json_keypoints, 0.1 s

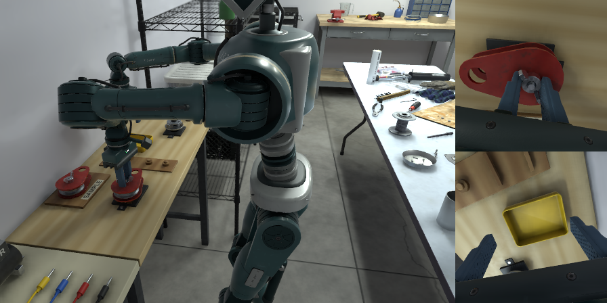R 562 -242 143, 0 0 -100, 99 -16 0, 100. L 434 62 74, 0 0 -100, 13 99 0, 25. Base. Camera -27 864 669, 15 -86 -49, -98 -17 0
{"right": {"points": [561.7, -241.7, 262.6, 502.9, -232.2, 142.3, 621.6, -250.9, 142.8]}, "left": {"points": [434.7, 61.5, 194.0, 437.3, 83.8, 74.0, 431.3, 39.4, 74.0]}, "base": [0.0, 0.0, 0.000]}

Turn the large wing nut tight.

{"right": {"points": [561.0, -241.2, 262.6, 502.4, -231.9, 142.2, 621.1, -250.5, 143.0]}, "left": {"points": [433.3, 62.4, 193.9, 437.5, 93.2, 73.9, 428.2, 31.8, 73.9]}}
